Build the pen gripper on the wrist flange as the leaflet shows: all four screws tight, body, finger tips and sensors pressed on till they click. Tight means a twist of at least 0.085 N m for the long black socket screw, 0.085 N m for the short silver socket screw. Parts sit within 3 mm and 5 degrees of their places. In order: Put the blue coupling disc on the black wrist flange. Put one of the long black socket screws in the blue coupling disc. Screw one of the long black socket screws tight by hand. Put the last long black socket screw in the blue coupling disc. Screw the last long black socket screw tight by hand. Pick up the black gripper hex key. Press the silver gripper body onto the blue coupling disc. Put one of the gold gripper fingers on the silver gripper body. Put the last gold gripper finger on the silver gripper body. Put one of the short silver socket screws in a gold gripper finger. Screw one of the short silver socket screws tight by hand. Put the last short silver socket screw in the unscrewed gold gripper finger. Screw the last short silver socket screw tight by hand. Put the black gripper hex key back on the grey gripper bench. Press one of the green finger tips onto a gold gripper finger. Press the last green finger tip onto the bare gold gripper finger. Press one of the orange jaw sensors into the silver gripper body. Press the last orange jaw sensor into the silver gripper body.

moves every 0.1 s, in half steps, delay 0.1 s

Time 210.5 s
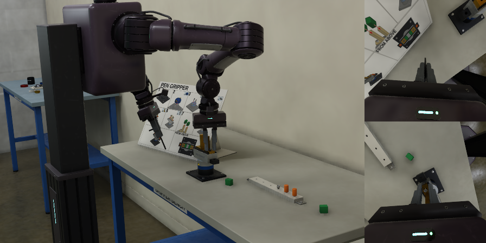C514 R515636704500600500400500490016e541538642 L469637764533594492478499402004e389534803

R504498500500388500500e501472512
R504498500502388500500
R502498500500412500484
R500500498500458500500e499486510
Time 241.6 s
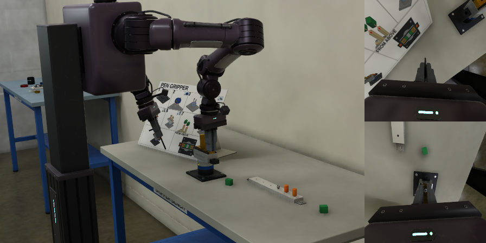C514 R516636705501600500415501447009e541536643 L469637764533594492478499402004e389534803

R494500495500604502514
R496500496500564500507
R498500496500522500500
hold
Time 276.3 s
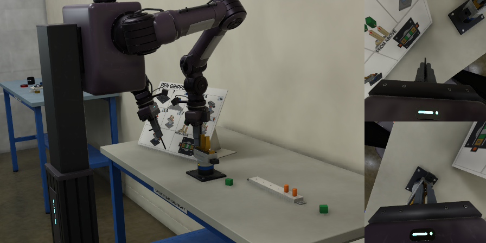C514 R505636723500600500542500591009e531518672 L469637764533594492478499402004e389534803

R502500500500548500500
R504500500500596500500
R504500500502612500500
R504500500502612500500e512532483
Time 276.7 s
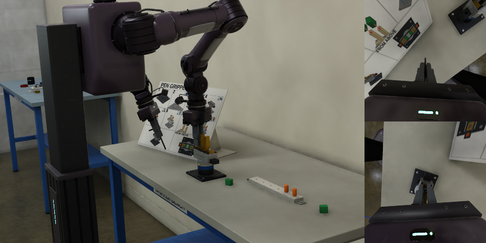C514 R505636723500600499571500570009e532521670 L469637764533594492478499402004e389534803

R506500499500612500500
R504500498500604500514
R502500496500564500507
R500500496500522498500
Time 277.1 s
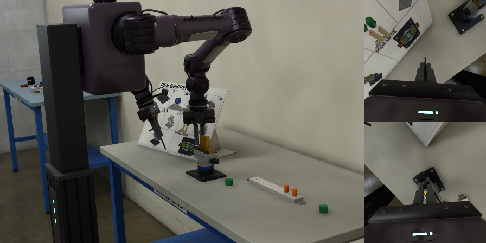C514 R507636723500600500600500494009e535529666 L469637764533594492478499402004e389534803

hold
hold
hold
R498498498500490500500
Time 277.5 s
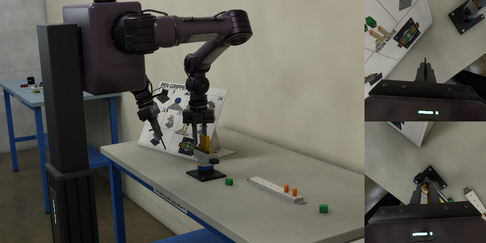C514 R507636723500600500599500484016e535530666 L469637764533594492478499402004e389534803

R496498498500452500500
R494498497500410500500
R492498497500390500500
R494498495500388500500
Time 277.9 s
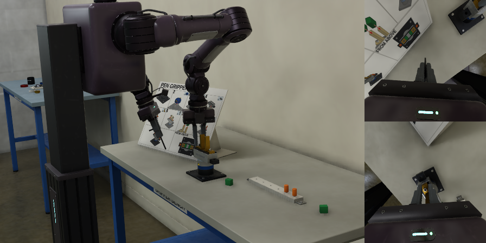C514 R506636723500600500600500509016e534527667 L469637764533594492478499402004e389534803

R495498493500388500500e486460519
R497498494500396500485
R499498494500436500500
R498500496500478502500
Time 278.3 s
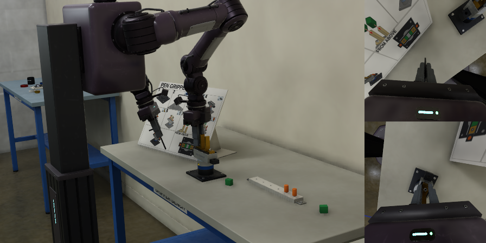C514 R505636723501600500551500586016e531518671 L469637764533594492478499402004e389534803

hold
R498500498500508500500
R500500500500550500500
R502500502500592500500
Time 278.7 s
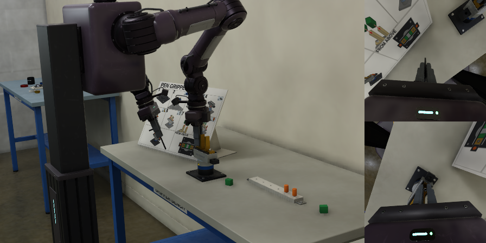C514 R505636722500600500544500590009e531518672 L469637764533594492478499402004e389534803

R504500502500608500500
R504500500500612500500
R504500500502614500500e510532483
R504500498502604498514
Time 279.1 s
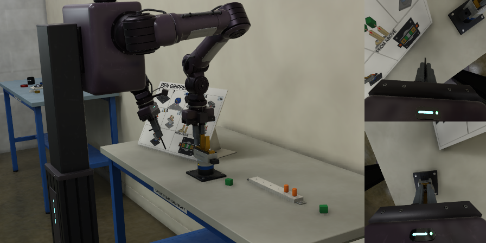C514 R506636723500600499594501534009e534526668 L469637764533594492478499402004e389534803

R502500498500564498507
R500500498500522500500
R500500498
hold
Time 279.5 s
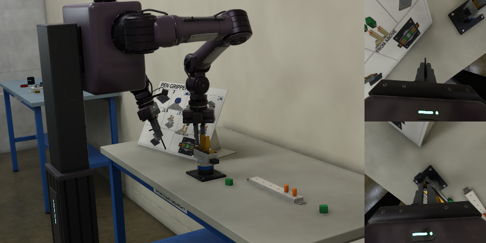C514 R507636723500600500599500484015e535529666 L469637764533594492478499402004e389534803

hold
R498498498500492500500
R496498498500452500500
R494498497500410500500
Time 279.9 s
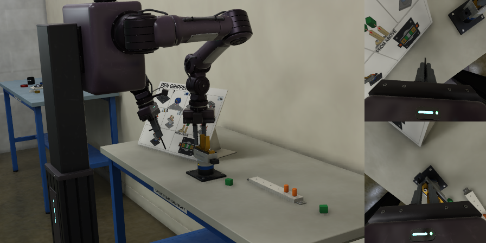C514 R507636723500600500599500485016e535529666 L469637764533594492478499402004e389534803

R492498495500392500500
R494498495502388500500
R495498493502386500500
R497498492500396500484
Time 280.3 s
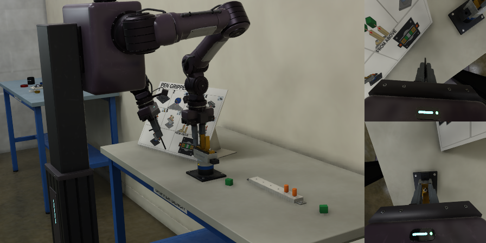C514 R506636723500600500587500550016e533523669 L469637764533594492478499402004e389534803

R499500494500436500500
R498500496500478500500
R498498498
hold
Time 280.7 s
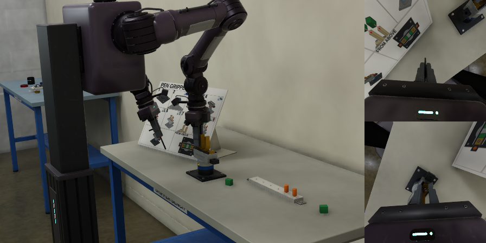C514 R505636722500600500542500591010e531518671 L469637764533594492478499402004e389534803

hold
R498498498500508500500
R500498500500548500500
R502498502500590500500e511526487
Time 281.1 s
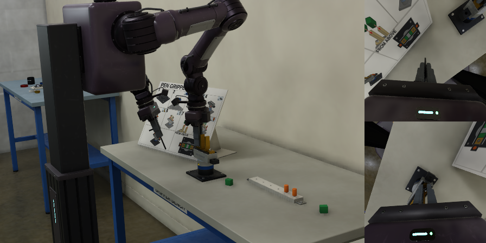C514 R505636722500600500543500590009e531519671 L469637764533594492478499402004e389534803

R504498502500608500500
R504498500500612500500
R504498500502612498500
R504498498500604498514
